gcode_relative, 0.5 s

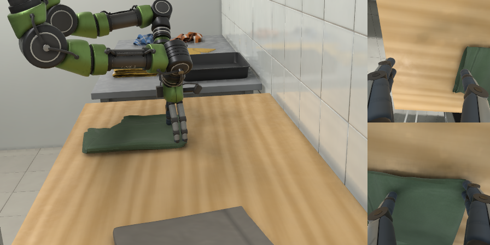R 500 -64 30, 0 3 -100, 4 -100 -3, 126, tips 0 -75 145, 12 74 146, -12 75 146. L 529 233 102, 0 -1 -100, -16 -99 1, 126, tips 0 75 146, 12 -74 147, -12 -74 147. Base. Camera 253 -1423 500, 19 93 -31, 98 -21 -5

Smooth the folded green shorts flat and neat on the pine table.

T1 G91 G1 X0.4 Y-0.2 Z-4.4
T1 M100 (index) 0.0 0.2 0.9
T1 M100 (middle) 0.0 -1.1 -0.4
